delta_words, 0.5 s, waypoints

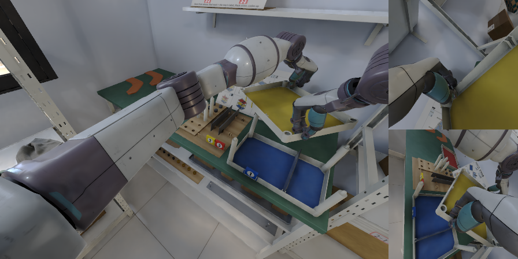R 346 329 349, 19 98 -6, -17 9 98, 0, tips 22 49 153, 31 66 155, 6 67 154. L 485 327 685, 14 93 34, -96 21 -18, 0, tips 22 -48 152, 33 -65 154, 9 -67 154. Base. Head 23 42. Camera 594, 0 67 74, 100 0 0

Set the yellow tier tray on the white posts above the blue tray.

R left 4 away 3 tipaway 0 open 1t501522492i499484493m501494497 L left 4 away 3 tipaway 0t502481492i498508497m499511495 B501501500 E501500
